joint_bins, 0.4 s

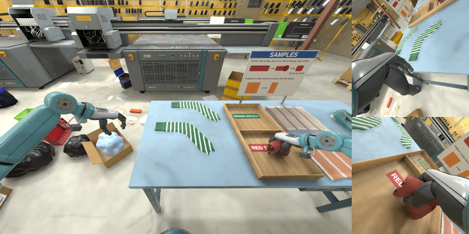R joints 67 80 -87 84 98 -28 -16, 480 -501 860, -1 0 -100, 97 22 -1, 8, tips 14 35 124, 21 57 125, 4 59 125. L joints 47 52 -30 100 75 -75 -19, 516 279 972, 0 0 -100, -68 73 0, 46, tips 15 -16 125, 21 -77 125, 5 -77 125. Torso joints 322. Base. Head 0 42. Camera 147 0 1384, 74 0 -67, 0 -100 0

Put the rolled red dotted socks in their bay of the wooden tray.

129 127 125 127 130 129 126 0 128 128 128 128 128 128 128 128 128 128 128 128 128 128 128 128 123 128 128 128 128 128 128 128 128 128 128 128 128 128 128 128
